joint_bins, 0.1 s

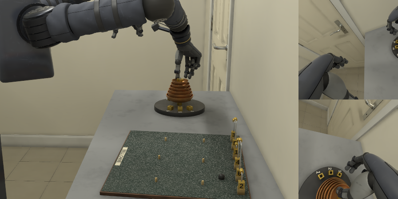R joints 106 38 -115 94 86 -49 33, 594 -144 120, -12 -6 -99, 89 44 -14, 46, tips 22 16 124, 23 77 125, 6 77 125, -10 40 66, -21 39 59. L joints 94 39 -74 122 66 -99 78, 483 106 247, 0 0 -100, -100 0 0, 96, tips 15 12 123, 21 -106 124, 4 -106 125, -13 -107 122, -28 -104 102. Torso joints 695. Base. Camera -249 -1460 491, 45 85 -29, 88 -47 0

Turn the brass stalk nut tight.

129 129 126 127 132 131 118 106 127 127 128 128 128 128 128 128 128 128 128 128 128 128 128 128 128 128 128 128 128 128 255 128 128 128 128 128 128 128 128 128 128 128 128 128 128 128 128 128 128 128
